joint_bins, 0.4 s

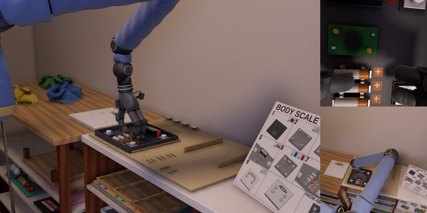R joints 103 19 -127 116 -61 -8 -88, 641 -74 47, 9 -9 -99, 1 -100 9, 48, tips 0 -36 159, 15 34 160, -15 35 160. Torso joints 804. Base. Camera -240 -1405 588, 59 77 -26, 80 -61 2

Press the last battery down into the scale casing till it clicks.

116 131 134 124 122 121 123 80 128 128 128 128 128 128 128 128 128 129 128 128 128
